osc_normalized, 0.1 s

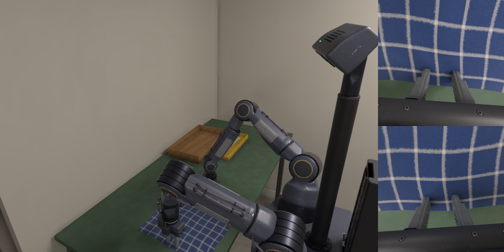R 486 -192 13, 0 0 -100, 100 -6 0, 36. L 506 129 13, 0 0 -100, -100 6 0, 37. Base. Camera -10 797 922, 48 -78 -40, -86 -51 -4

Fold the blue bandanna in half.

[0.000, -0.001, -0.004, 0.000, 0.000, 0.000, 0.35, -0.001, 0.000, -0.005, -0.004, 0.005, 0.000, 0.33, 0.000, 0.000, 0.000]
